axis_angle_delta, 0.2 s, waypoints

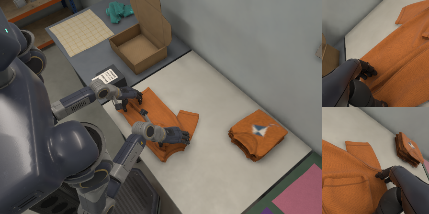R 393 -102 15, -1 0 -100, 96 -29 -1, 96, tips 15 -9 123, 21 104 125, 4 109 125, -13 105 122, -28 104 103. L 355 172 18, -2 0 -100, -100 4 2, 68, tips 15 -8 126, 21 -88 126, 4 -93 125, -13 -93 122, -28 -94 107. Base. Camera 126 -515 1046, 27 48 -83, 80 -60 -8

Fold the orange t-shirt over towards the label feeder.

right position: -0.1 0.0 0.8; rotation: 0.28 0.96 -0.07 0.6; thumb: 0.0 0.2 0.0; index: 0.0 0.2 -0.1; middle: 0.0 -0.3 0.1; ring: 0.0 0.2 0.0; little: 0.0 0.1 -0.1
left position: 0.0 0.0 0.7; gripper: 7.4; thumb: 0.1 0.7 -0.1; index: 0.0 -0.8 0.0; middle: 0.0 -0.6 0.1; ring: 0.0 -0.7 0.0; little: 0.0 -0.6 -0.3
base: 0.0 0.0 0.0
